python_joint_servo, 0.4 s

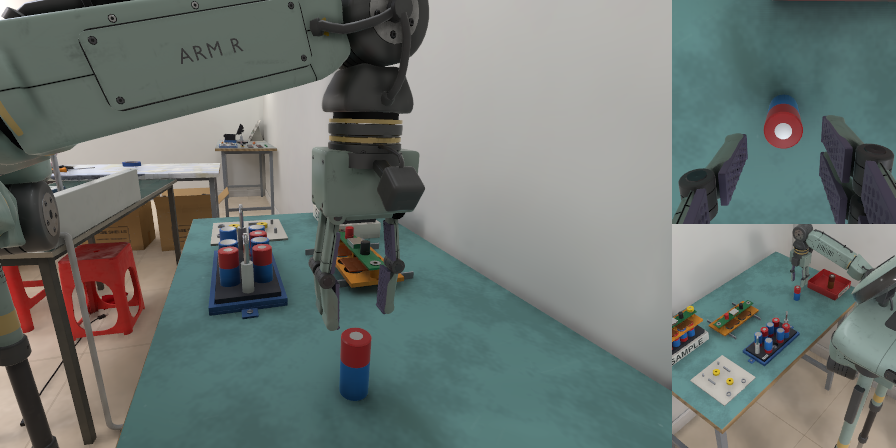R joints 80 107 -75 84 106 -106 -82, 663 -316 114, 0 0 -100, -100 0 0, 50. Torso joints 518. Camera 550 -599 284, 29 91 -29, 96 -29 2
arm.servo_j([1.398, 1.869, -1.311, 1.461, 1.849, -1.851, -1.432])
arm.gripper.move(0.050)
torso.move(0.518)

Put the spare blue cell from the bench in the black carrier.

arm.servo_j([1.402, 1.846, -1.320, 1.480, 1.832, -1.836, -1.426])
